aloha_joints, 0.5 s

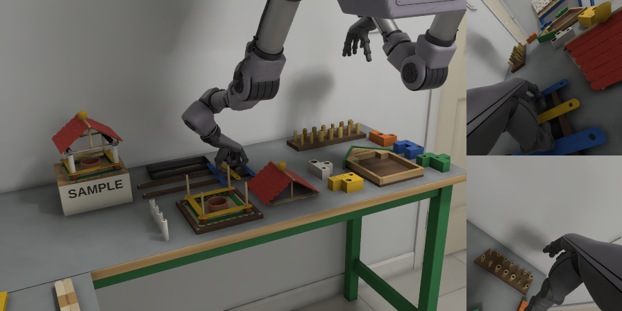R joints 14 -3 117 -3 -94 -1, 511 -259 317, 0 0 -100, 100 0 0, 96, tips 15 -12 123, 26 105 124, 5 106 125, -16 106 122, -40 102 103. L joints 25 4 49 40 -72 -94, 488 218 8, 0 4 -100, -19 98 4, 14, tips 15 -26 108, 23 -67 110, 5 -44 74, -11 -40 66, -27 -37 59. Torso joints 638. Base. Camera -826 727 628, 86 -34 -37, -39 -92 -5
[0.429, 0.075, 0.848, 0.706, -1.249, -1.634, 0.15, 0.015, -0.026, 0.108, 0.023, -0.067, 0.110, 0.005, -0.044, 0.074, -0.011, -0.040, 0.066, -0.027, -0.037, 0.059, 0.249, -0.050, 2.033, -0.046, -1.636, -0.022, 1.00, 0.015, -0.012, 0.123, 0.026, 0.105, 0.124, 0.005, 0.106, 0.125, -0.016, 0.106, 0.122, -0.040, 0.102, 0.103, 0.638, 0.000, 0.000, 0.000]

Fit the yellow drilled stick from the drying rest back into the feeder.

[0.428, 0.075, 0.849, 0.706, -1.249, -1.633, 0.03, 0.015, -0.031, 0.108, 0.021, -0.055, 0.110, 0.005, -0.043, 0.074, -0.011, -0.040, 0.066, -0.027, -0.037, 0.059, 0.249, -0.050, 2.034, -0.046, -1.636, -0.022, 1.00, 0.015, -0.012, 0.123, 0.026, 0.105, 0.124, 0.005, 0.106, 0.125, -0.016, 0.106, 0.122, -0.040, 0.102, 0.103, 0.638, 0.000, 0.000, 0.000]
